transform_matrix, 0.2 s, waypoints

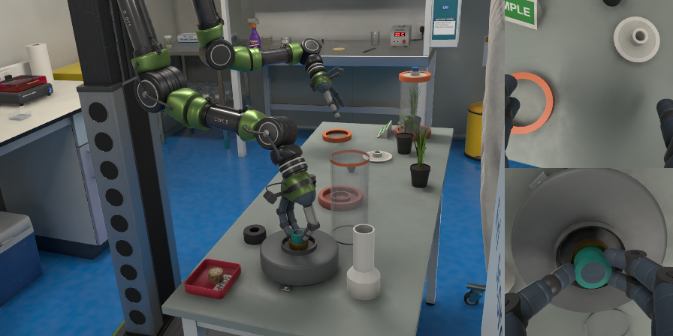R 530 -385 91, -3 2 -100, -79 61 4, 24, tips 0 -19 142, 12 22 146, -12 23 146. L 507 397 144, 48 2 -88, 10 -99 3, 126, tips 0 75 145, 12 -74 147, -12 -74 147. Camera 777 -1414 695, -29 88 -38, 95 29 -7
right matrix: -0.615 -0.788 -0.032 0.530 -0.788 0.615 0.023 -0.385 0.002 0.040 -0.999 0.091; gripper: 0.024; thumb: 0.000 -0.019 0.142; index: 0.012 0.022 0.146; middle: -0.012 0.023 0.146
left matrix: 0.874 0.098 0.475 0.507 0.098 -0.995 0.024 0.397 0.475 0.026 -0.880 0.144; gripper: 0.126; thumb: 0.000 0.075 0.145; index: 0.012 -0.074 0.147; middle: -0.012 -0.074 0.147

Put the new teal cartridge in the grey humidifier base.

right matrix: -0.507 -0.861 -0.036 0.529 -0.862 0.507 0.018 -0.385 0.003 0.040 -0.999 0.081; gripper: 0.009; thumb: 0.000 0.008 0.130; index: 0.012 -0.006 0.135; middle: -0.012 -0.002 0.137
left matrix: 0.875 0.098 0.475 0.508 0.098 -0.995 0.025 0.396 0.475 0.024 -0.880 0.145
